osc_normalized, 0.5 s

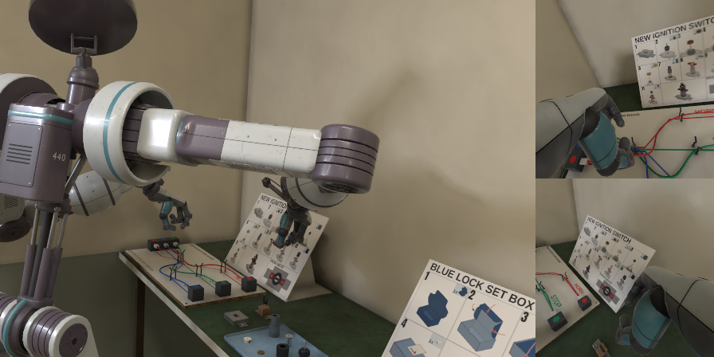R 482 -391 1006, -3 32 -95, 99 -13 -8, 9, tips 24 37 133, 26 79 135, 9 54 93. L 656 104 936, -5 -27 -96, -98 21 0, 12, tips 24 -35 133, 26 -81 135, 9 -54 92. Base. Camera -975 -980 1481, 90 41 -17, 42 -91 6

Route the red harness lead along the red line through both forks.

[0.000, 0.000, 0.000, 0.000, 0.000, 0.000, 0.84, 0.000, 0.000, 0.000, 0.000, 0.000, 0.000, 0.000, 0.000, 0.000, -0.042, -0.089, -0.101, 0.304, -0.068, 0.176, 0.90, 0.001, -0.025, -0.007, 0.001, 0.036, -0.010, 0.000, -0.002, 0.009, 0.000, 0.000, 0.000]
